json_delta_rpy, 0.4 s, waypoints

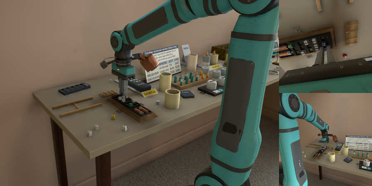R 532 201 42, 0 -1 -100, 95 33 0, 10. Camera -440 479 470, 86 -31 -39, -33 -94 3

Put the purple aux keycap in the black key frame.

{"arm": {"position": {"x": 0.0, "y": -0.2, "z": 1.8}, "rotation": {"roll": 0.0, "pitch": -0.1, "yaw": 0.0}, "grip": 0.07}}
